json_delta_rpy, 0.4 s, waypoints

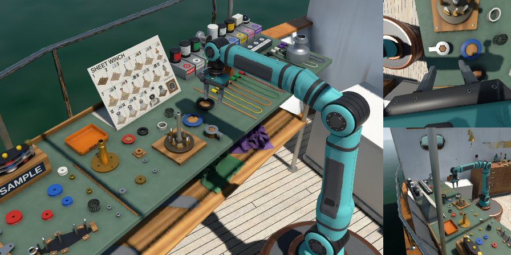R 665 135 177, -4 9 -100, 92 39 0, 56. Base. Camera -420 991 1168, 63 -44 -64, -57 -82 0

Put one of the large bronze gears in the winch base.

{"arm": {"position": {"x": 0.4, "y": -4.1, "z": -4.2}, "rotation": {"roll": -0.2, "pitch": -0.3, "yaw": 0.4}}}
